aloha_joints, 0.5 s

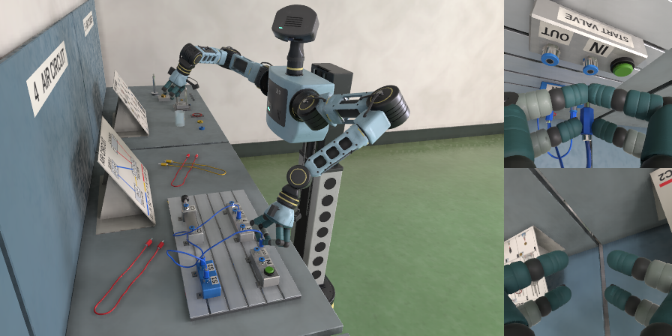R joints 112 70 -94 120 75 -95 -12, 488 -327 1114, 43 -25 -87, 52 86 0, 29, tips 19 -23 109, 19 23 109, -19 23 109, -19 -23 109. L joints 45 123 -82 129 -130 27 152, 338 522 920, 51 21 -83, -38 93 0, 0, tips 19 5 107, 19 -5 107, -19 -12 108, -19 11 108. Torso joints 716. Base. Camera 649 1294 1586, -29 -84 -45, -95 31 4
[0.788, 2.140, -1.436, 2.254, -2.267, 0.476, 2.649, 0.00, 0.019, 0.005, 0.107, 0.019, -0.005, 0.107, -0.019, -0.012, 0.108, -0.019, 0.011, 0.108, 1.947, 1.225, -1.646, 2.091, 1.306, -1.651, -0.211, 0.26, 0.019, -0.023, 0.109, 0.019, 0.023, 0.109, -0.019, 0.023, 0.109, -0.019, -0.023, 0.109, 0.716, 0.000, 0.000, 0.000]

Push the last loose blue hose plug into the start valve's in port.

[0.843, 2.088, -1.534, 2.223, -2.392, 0.483, 2.715, 0.00, 0.019, -0.001, 0.102, 0.019, 0.005, 0.098, -0.019, 0.001, 0.098, -0.019, -0.002, 0.098, 1.947, 1.226, -1.646, 2.092, 1.306, -1.651, -0.211, 0.26, 0.019, -0.023, 0.109, 0.019, 0.023, 0.109, -0.019, 0.023, 0.109, -0.019, -0.023, 0.109, 0.715, 0.000, 0.000, 0.000]
